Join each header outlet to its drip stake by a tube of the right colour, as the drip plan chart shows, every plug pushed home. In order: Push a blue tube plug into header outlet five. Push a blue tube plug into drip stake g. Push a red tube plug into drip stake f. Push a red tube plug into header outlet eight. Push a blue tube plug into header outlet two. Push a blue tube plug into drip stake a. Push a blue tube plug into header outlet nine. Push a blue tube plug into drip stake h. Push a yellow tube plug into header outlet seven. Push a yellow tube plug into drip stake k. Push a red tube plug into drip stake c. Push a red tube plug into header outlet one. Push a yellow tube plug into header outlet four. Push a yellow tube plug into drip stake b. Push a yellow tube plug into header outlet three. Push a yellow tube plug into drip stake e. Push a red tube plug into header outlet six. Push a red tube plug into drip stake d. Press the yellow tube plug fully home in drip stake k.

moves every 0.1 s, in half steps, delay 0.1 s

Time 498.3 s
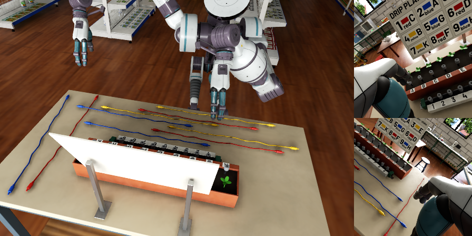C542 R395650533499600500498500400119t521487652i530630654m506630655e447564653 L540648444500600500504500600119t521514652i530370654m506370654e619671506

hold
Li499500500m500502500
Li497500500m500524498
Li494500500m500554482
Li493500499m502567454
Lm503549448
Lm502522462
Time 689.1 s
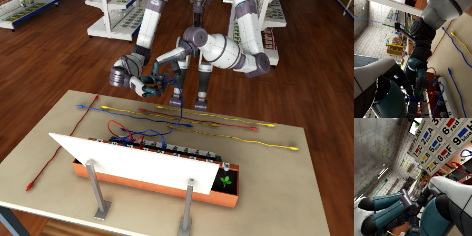C542 R494656481600499505505500400000t525545633i527570635m508556578e450689613 L491651478493572430599514505007t524464633i527427635m508445593e613666553

Li500505500
Li500505500
Li500501500
Lt501496499i501503498m500500499
Lt500499500i500501499m500501500
hold
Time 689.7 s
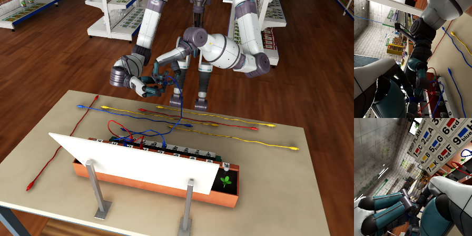C542 R494656481600499505505500400000t525545633i527570635m508556578e450689613 L491652478493572430599514505004t524463633i528432635m508445593e613666552

Lt500495499i501506498m500500499
Lt501488496i502511494m500501496
Lt502484494i503515492
Lt502484494i503515492m500500496
Lm500500496
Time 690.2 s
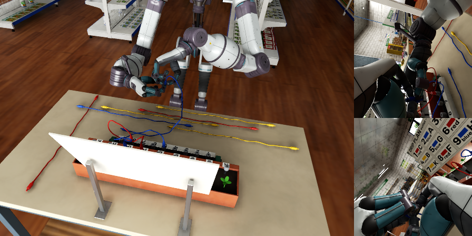C542 R494656481600499505505500400000t525545633i527570635m508556578e450689613 L491652478493572430599514505001t524462633i528435635m508446590e613666552

Lm500500496
Rt500510496i503487491 Lt502484493i503515491m500500496
Lm500500496
hold
Lt502484493m500500496
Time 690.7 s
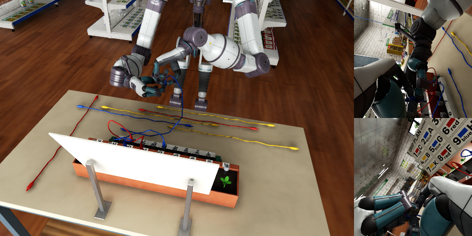C542 R494656481600499505505500400000t525545633i528570635m508556578e450689613 L491651478493572430599514505001t524461633i528435635m508445585e613666553

hold
Lm500500496
hold
Lm500500497
hold
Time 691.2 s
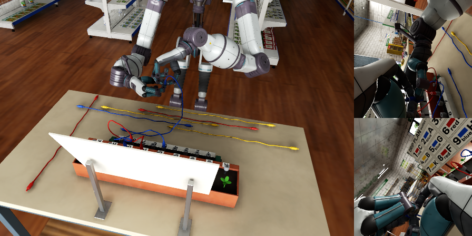C542 R494656481600499505505500400000t525545633i528570635m508556578e450689613 L491651478493571430599514505001t524461633i528435635m508445581e613666553

hold
hold
hold
Ri502487492
Rt500505498i501494496
Rt500499500i499500500
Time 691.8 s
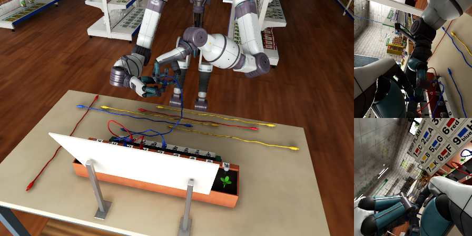C542 R494656481600499505505500400000t525545633i529570635m508556578e450689613 L491651478493571430599514505001t524461633i528435635m508445579e613666553

Ri499501500
Rt500499500
Ri500501500
Rt500498499i500501499
Rt500494500i499506499m500500501
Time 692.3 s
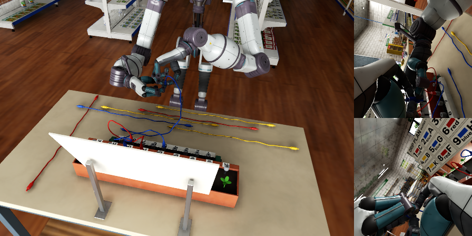C542 R494656481600499505505500400001t525543634i528572635m508556578e450689613 L491652478493572430599514505001t523461633i528435635m508445579e613666553

Rt500491500i499510500m500499506
Rt499494500i498508500m500498509
Ri499504501m500498509
Rm500499508
hold
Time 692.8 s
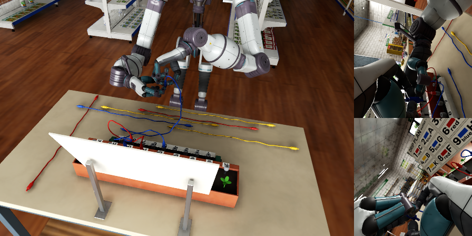C542 R494656481600499505505500400012t524535633i526581635m508554587e450689613 L491652478493572430599514505001t523461633i528435635m508445579e613666553

R497500500m500500504 L501496499
R493502499 L501492496
R484502499 L508492486500496500500
R476504499 L519500471501492499500
R472506498 L534514450501486499500e503502503
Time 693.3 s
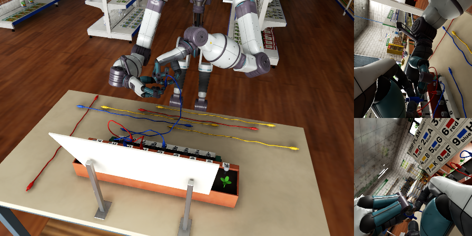C542 R492656481600499505505500400012t524535633i526582636m508554593e449689613 L491650477494572430599514506001t523461633i528435635m508445579e613666552

R470508496 L546528431503482500500
R470510494500498506500 L552540422503480500500
R473514488499498510500 L556542418503478500500
R478520482498498514500 L556546418503478500500
R483528481499496518500 L557548417501478499500
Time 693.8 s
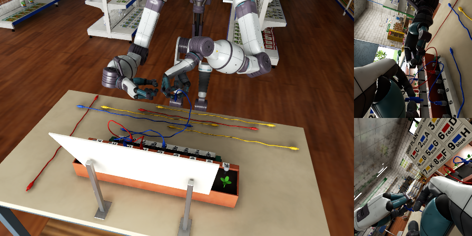C542 R485659480600503506506500400012t524535633i526582636m508554593e445686611 L504658459505574433597513522001t523461633i528435635m508445579e615666553

R485524478498496520500 L557546417500478500500
R485526478498496520500 L556544418501476501500
R487528479499496521500 L555546419503478500500
R485528478499498521500 L553546418501478499500
R487528476499498521500 L545550427500482500500
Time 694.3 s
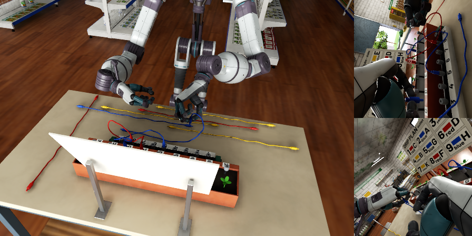C542 R481667474597520510510500401012t524535633i526582636m508554593e439681605 L520671437519576437590512542001t523461633i528435635m508445579e614666552

R485530478499496521500 L534556441500486500500
R487524479498496520500 L519558457499492499500
R488524480498498520500 L504558473499496499500
R491520483499498516500 L497552486
R494514489497498511500 L497536492
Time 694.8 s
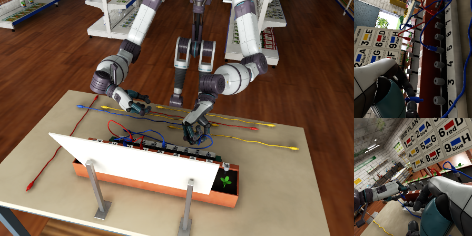C542 R477675468592537512513500401012t524535633i526582636m508554593e435675598 L528685423526576441585511552001t523461633i528435635m508445579e609666551

R496506493499500507500 L498520496
hold
hold
hold
hold
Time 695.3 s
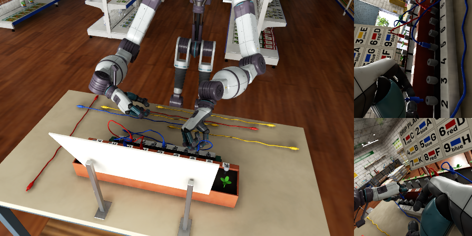C542 R476677467590542513514500401012t524535633i526582636m508554593e434673596 L528690421526576440585511552001t523461633i528435635m508445579e608667552

hold
hold
hold
hold
hold
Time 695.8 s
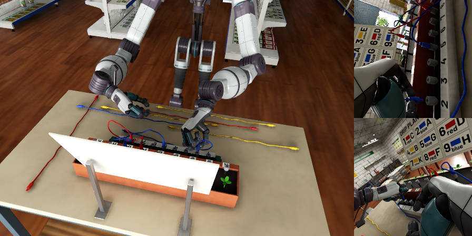C542 R476677467590542513514500401012t524535633i526582636m508554593e434673597 L528691421526576440585511552001t523461633i528435635m508445579e608667552

hold
hold
hold
hold
hold
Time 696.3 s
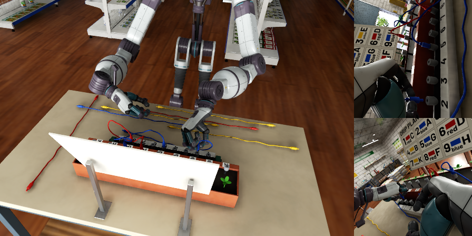C542 R476677467590542513514500401012t524535633i526582636m508554593e434674597 L528691421526576440585511552001t523461633i528435635m508445579e608667552

hold
hold
hold
hold
hold
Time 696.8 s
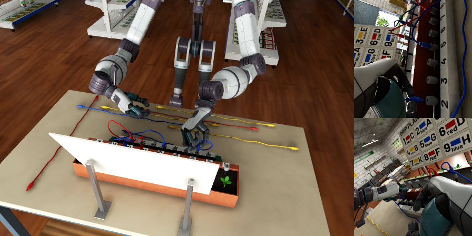C542 R476677467590542513514500401012t524535633i526582636m508554593e434674597 L528691421526576440585511552001t523461633i528435635m508445579e608667552

L499504501496500499500
L499506501491500497500
L499510504490500496500
L500506503490500496500
L499508501
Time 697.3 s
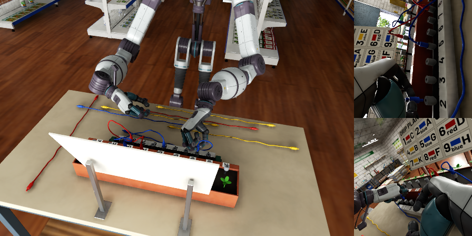C542 R476677467590542513514500401012t524535633i526582636m508554593e434674597 L527692422527573437585512551001t523461633i528435635m508445579e608669554

L500508500497500500500
L500510500
L500510500
L500508500
hold
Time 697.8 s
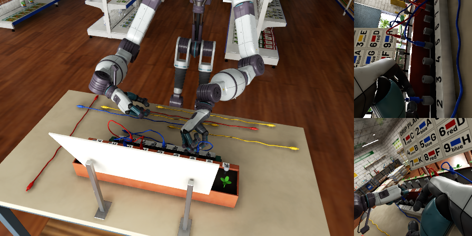C542 R476677467590542513514500401012t524535633i526582636m508554593e434673597 L527693422528571435585513551001t523461633i528435635m508445579e608670555

L500506500
hold
hold
hold
L501506499501500501500
